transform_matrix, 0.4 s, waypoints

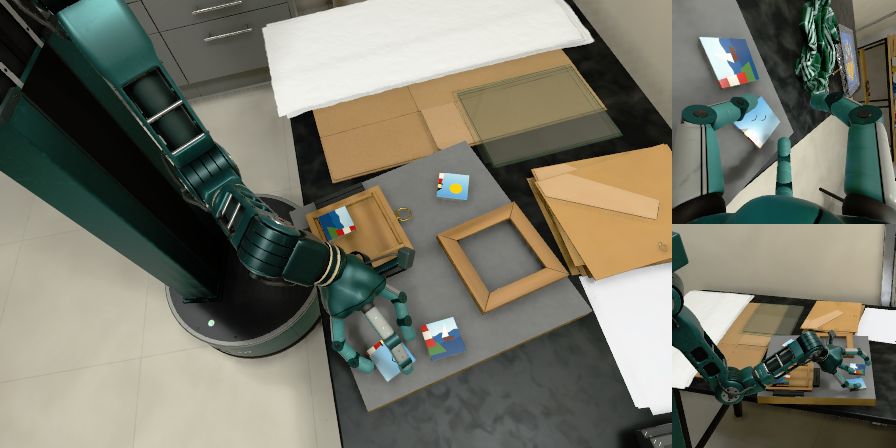R 452 -404 84, 45 -67 -59, -56 -73 40, 71, tips 0 -44 153, 38 22 152, -38 22 153. Base. Camera 449 -520 696, -11 48 -87, 99 -1 -13
matrix: 0.698 -0.560 0.447 0.452 -0.153 -0.726 -0.670 -0.404 0.699 0.399 -0.593 0.084; gripper: 0.071; thumb: 0.000 -0.044 0.153; index: 0.038 0.022 0.152; middle: -0.038 0.022 0.153
base: 0.000 0.000 0.000

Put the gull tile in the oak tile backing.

matrix: 0.697 -0.561 0.447 0.453 -0.153 -0.725 -0.672 -0.406 0.701 0.400 -0.591 0.075; thumb: 0.000 -0.043 0.153; index: 0.037 0.022 0.152
